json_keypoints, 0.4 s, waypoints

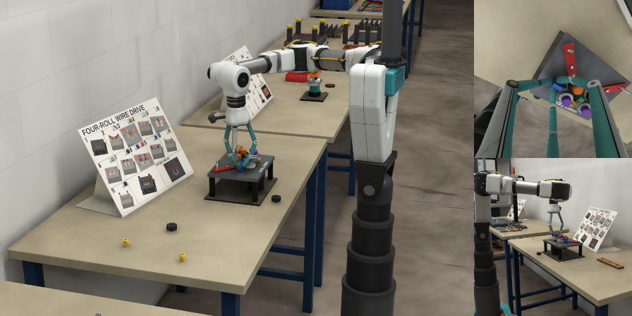R 459 -55 120, -2 -6 -100, 19 -98 6, 12, tips 0 -10 199, 13 8 199, -11 6 199. Base. Camera -435 1847 927, 40 -85 -35, -90 -43 -1
{"arm": {"points": [461.2, -47.3, 239.9, 455.7, -39.6, 119.2, 461.7, -70.5, 121.1], "thumb": [0.0, -9.8, 198.7], "index": [12.6, 7.6, 198.7], "middle": [-10.5, 5.8, 199.2]}, "base": [0.0, 0.0, 0.000]}

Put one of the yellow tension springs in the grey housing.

{"arm": {"points": [461.0, -47.6, 270.8, 455.2, -37.9, 150.0, 461.9, -72.8, 152.1], "thumb": [0.0, -14.7, 198.8], "index": [13.3, 7.2, 198.9], "middle": [-12.6, 7.6, 199.4]}}
